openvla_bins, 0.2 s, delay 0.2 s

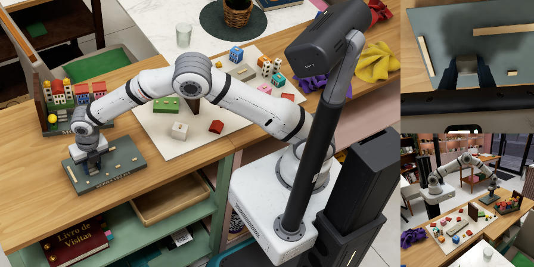R -342 109 1717, -5 65 76, 86 -36 36, 29. Base. Camera 1437, 5 -64 -76

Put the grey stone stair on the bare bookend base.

128 127 127 128 128 128 161 128 128 128
